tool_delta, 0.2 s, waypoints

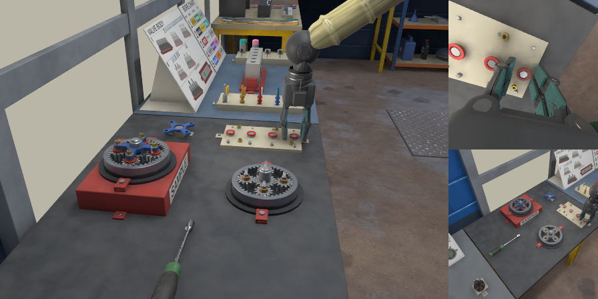R 196 477 999, -1 100 -1, 100 1 -8, 40. Base. Camera 509, 0 47 88, 100 0 0

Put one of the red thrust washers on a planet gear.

R500500500500500500460 B500500500
